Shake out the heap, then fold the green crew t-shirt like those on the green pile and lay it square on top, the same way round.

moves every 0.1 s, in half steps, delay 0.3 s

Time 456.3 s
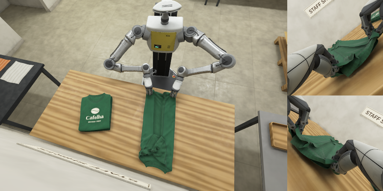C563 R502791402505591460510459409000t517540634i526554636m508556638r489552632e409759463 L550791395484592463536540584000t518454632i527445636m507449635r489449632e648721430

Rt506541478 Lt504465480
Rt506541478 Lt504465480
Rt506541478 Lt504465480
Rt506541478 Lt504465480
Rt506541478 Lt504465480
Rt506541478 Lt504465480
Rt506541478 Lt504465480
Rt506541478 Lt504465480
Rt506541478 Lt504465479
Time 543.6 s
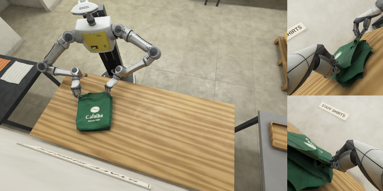C563 R341782393509574434510433426000t517541635i526554636m508556637r489551632e249763466 L405785402470585456548553570000t517460635i526445636m506445636r489448632e513735470

Rt507546474 Lt506456476
Rt507546474 Lt506456476
Rt507546474 Lt506456476
Rt507546474 Lt506456476
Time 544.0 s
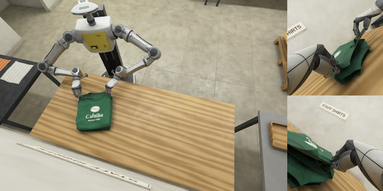C563 R341784394509574434510433426000t517541635i526554636m508556637r489551632e249764467 L405787403470585456548553570000t517460635i526445636m506445636r489448632e513737471

R499506504t507546474 L499504502t506456476
R498512506t507546474 L497510501t506456476
R497516507t507546474 L497514501t506456476
R497516507t507546474 L497514501t506456476
R497516507t507546474 L497514503t506456476
R495516507t507546474e499502504 L497514503t506456476
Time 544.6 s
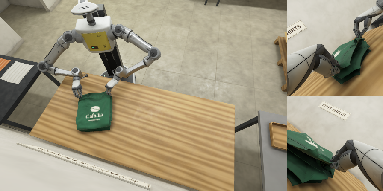C563 R341786395509575434510433426000t517541635i526554636m508556637r489551632e248765468 L405789403470585456548553570000t517460635i526445636m506445636r489448632e512738471

R495516507t507546474e499502504 L497514501t506456476
R495514507t507546474e500504506 L497514501t506456476
R498510506t507546474e500504504 Lt506456476
Rt507546474e502502501 L499504502t506456476
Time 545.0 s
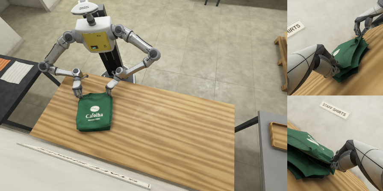C563 R340789396509574434510433426000t517541635i526554636m508556637r489551632e248766469 L404791403470585456548553570000t517460635i526445636m506445636r489448632e512741470

Rt507546474 Lt506456476
Rt507546474 Lt506456476
Rt507546474 Lt506456476
Rt507546474 Lt506456476
Rt507546474 Lt506457477
Rt505540479i493479490m497487493r500503500 Lt505462481i494522489m499511494r500498500
Rt501517492i497497497m498501497r500509500 Lt501484493i498504497m500497498r500488501
Rt498492498i499516500m499515498r500520500 Lt498508499i500485500m500488498r500482501
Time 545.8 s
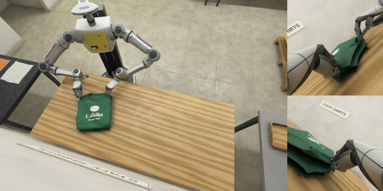C563 R340790396509574434510433426000t517541635i526554636m508556637r489551632e248767470 L404793403470585456548553570000t517460635i526445636m506445636r489448632e511742470

R499502502499500497500t497483499i500522500m500515499r500524501 Lt497516500i500481500m501481500r500480500
R499500504t497479500i499521499m500519500r500516500 L501500503t497520500i499478499m500481500r500488499
R500498506t498487500i499511499m500509500 L502498505t498511501i499489500m500489501r500492499
R499496508t499497500i499502499 L502498505i500497499m500497500
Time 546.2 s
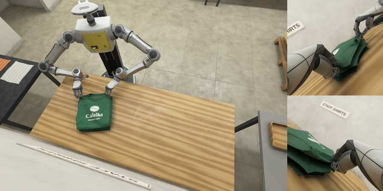C563 R340790396509574434510433426014t516537633i525567636m507568635r489569632e248767470 L404793403470585456548553570015t516465634i525434636m506434634r489431632e511742470

R499498508i500498500 L504498506t500499500i500502500
R498498506 L504498506
R500496506m500499500 L503498508t500499500
R499496508 L502498507
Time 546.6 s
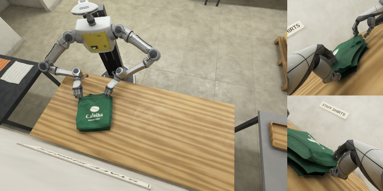C563 R340790397510574434509433427036t514525634i524577635m507577635r489576632e247767471 L404792404470585456548553570036t514476634i525423635m506424635r489424631e512742471

R499498508 L502498505
R498498506 L502498505
hold
hold
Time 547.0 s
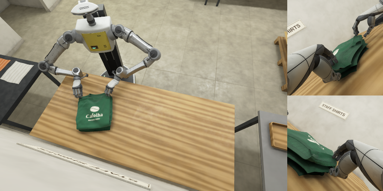C563 R340789398510574434509433427034t514525634i524576635m507576635r489576632e247767471 L405792405470585456548553570035t514475634i524424635m507424635r489423631e513741472

hold
R496482500504498501500 L505480504
R491460501507496503500e483452489 L510460506e512460502
R489448502509494504500 L514448508
R487452499511492504500 L517450506
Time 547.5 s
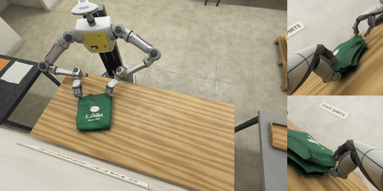C563 R339789399509574434509433426034t514525634i524576635m507576635r489576632e246766471 L405791405470585456548553570035t514475634i524424635m507424635r489423631e513740472

R478462490515486506500 L523460496505506498500
R472472478517478506500 L530470484509512493500
R468478473517476506500 L533474476510514491500
R467478470517476506500 L533474476510514491500
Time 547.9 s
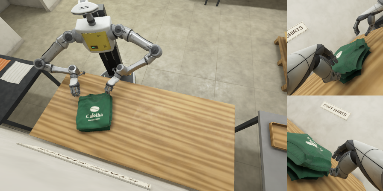C563 R337779398511579440515439422034t514525634i524576635m507576635r489576632e241752470 L408781406470585457548553570035t514475634i524424635m507424635r489423631e516730475

R466478472519476507500 L534474479510514491500
R466478472519476507500 L534474479510514491500
R466478472519476507500 L535476477510514491500
R467480470519476507500 L533476476510514491500
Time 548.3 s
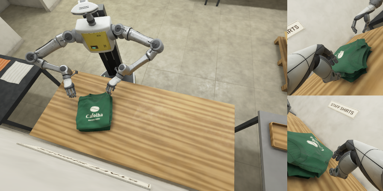C563 R331775393515587453531450419034t514525634i525576635m507576635r489576632e234734474 L415776401472590466558544568035t514475634i524424635m507424635r489423631e518716476

R467478470519476507500 L535476477510514491500
R470478473517478506500 L531476480510514491500
R480484484510486502500 L520482488
L508492497
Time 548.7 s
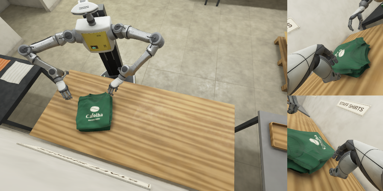C563 R324771387517593468548464420034t514525634i525576635m507576635r489576632e233717475 L422771397474593475568536564035t514475634i524424635m507424635r489423631e516702476

L502502501501500498500
hold
hold
R492494503t500498500i500503500m500503500r500503500 L510492508500498500500t500502500i500498500m500498500r500498500
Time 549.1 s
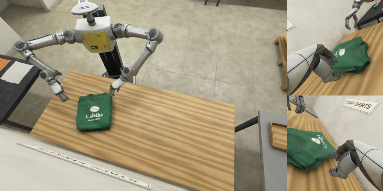C563 R321768384518595475555469423034t514525634i525576635m507576635r489576632e234711475 L426768395476595480572531562035t514475634i524424635m507424635r489423631e513695476

R483484506t499494500i500506500m500507500r500507500 L518484513500496500500t499505500i500494500m500495500r500495500
R477478508t499491500i500509500m500509500r500509500 L523478517500494500500t499508500i500491500m500492500r500491500
R477480508499502502500t498489500i500511500m500511500r500510500 L521480517500494500500t498510499i500490500m500490500r500490500
R478480507t498489500i500511500m500511500r500511500 L522480515500494500500t498511499i500489500m500489500r500489500
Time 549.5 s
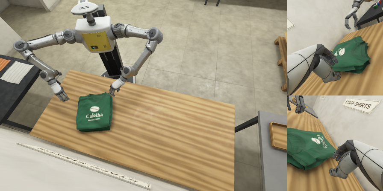C563 R320768384518595475555469422037t514524634i525577635m507577635r489578632e233710476 L427767395477595480572531563036t514476634i524423635m507423635r489422631e514693478

R477480508t498489500i500511500m500511500r500511500 L522482515500494500500t498511500i500489500m500489500r500489500
R477480508t498489500i500511500m500511500r500511500 L524480516t498511500i500489500m500489500r500489500
R477480508500502500500t498489500i500511500m500511500r500511500 L524482516500496500500t498511500i500489500m500489500r500489500
R480480507t498489499i500511500m500511500r500511500 L522480515500494500500t498511500i500489500m500489500r500489500
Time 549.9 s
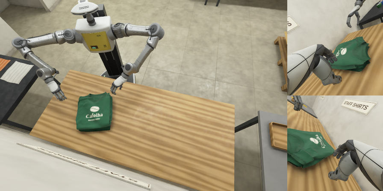C563 R315763386517595475555469422063t512511634i525591635m507591635r489591632e232706481 L431763398477595479569531566061t512487634i524410635m507410635r489410631e516689484

R477482508t498489499i500507501m500511500r500511500 L522480515500494500500t498511500i500489500m500489500r500489500
R477480508t499491499i500505501m500509500r500509499 L522480515500494500500t498510499m500489500r500491500
R477480508i500505500 L524482516i500495500r500493500
R480480507500502500500i500504499r500503500 L522482515500496500500i500497499
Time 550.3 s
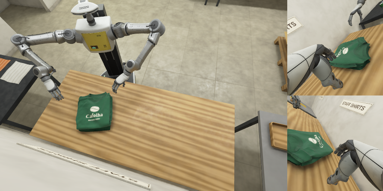C563 R311759387517595475554469422091t510498634i525605635m507605635r488606632e231702485 L436759401478595478566531568090t510502634i525395635m507396635r489395632e517686490

R478480507t500499500i500503499 L522480515500494500500
R478480507 L522480515500494500500i500499500
R477480508 L522480515500494500500
R477482508 L524482516
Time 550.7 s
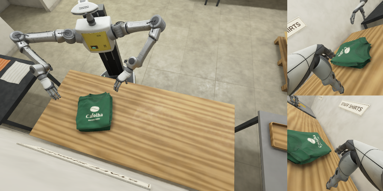C563 R306755388517595475553469421104t509490633i525610636m507612635r488613631e230699490 L441755403479595477564532570104t509510633i525388635m507387635r489387632e518682496

R480482507500502500500 L522482515501496498500
R487488506 L514488509501496498500
hold
hold
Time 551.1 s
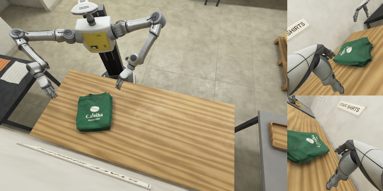C563 R301751389517595474553469421104t509490633i525611635m507612635r488613632e230696494 L446751406479595476561532573104t509510633i525388635m507387635r489386632e519678502

hold
hold
hold
hold
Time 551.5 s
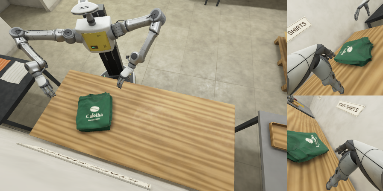C563 R300750390517595474552469421104t509490633i525611635m507612635r488613632e230696495 L447750407480595476560531574104t509510633i525388635m507387635r489386632e518677503

hold
hold
hold
hold
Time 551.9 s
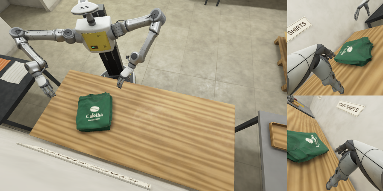C563 R300750390517595474552469421104t509490633i525611635m507612635r488613632e230696495 L447750407480595476560531574104t509510633i525388635m507387635r489386632e518677503

hold
hold
hold
hold
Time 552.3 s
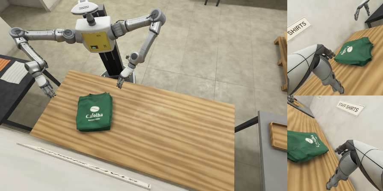C563 R300750390517595474552469421104t509490633i525611635m507612635r488613632e230696495 L447750407480595476560531574104t509510633i525388635m507387635r489386632e518677503

done
